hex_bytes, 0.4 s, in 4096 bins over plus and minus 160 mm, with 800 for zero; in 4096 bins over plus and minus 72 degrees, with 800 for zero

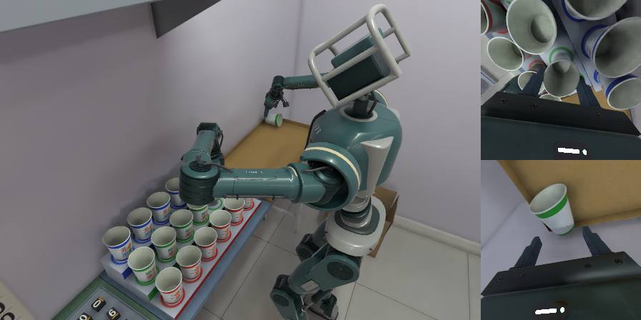R 162 756 1463, -10 91 40, -63 25 -73, 80. L -107 692 788, -1 100 -1, -27 0 96, 60. Base. Camera 1703, 0 60 80, 100 1 0

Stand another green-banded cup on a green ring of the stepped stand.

8E2804A7080A8057FC45F7F88069367FA7FC80F785800800800
